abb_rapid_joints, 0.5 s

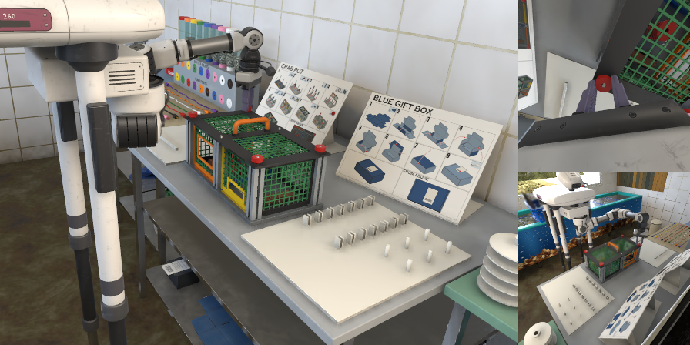R joints -74 101 80 89 79 100 38, 716 264 990, 0 1 -100, -82 -58 0, 27. Torso joints 584. Base. Camera -86 -980 1405, 52 75 -41, 83 -55 6
MoveAbsJ [-74.5,101.4,79.7,88.9,78.9,100.4,38.4], vmax, fine, tool0;
g_MoveTo 27.1;
Set_torso [584.4];
Set_base [0.0,0.0,0.0];

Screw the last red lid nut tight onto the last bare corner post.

MoveAbsJ [-74.4,101.3,79.7,88.9,79.0,100.4,39.5], vmax, fine, tool0;
g_MoveTo 44.2;
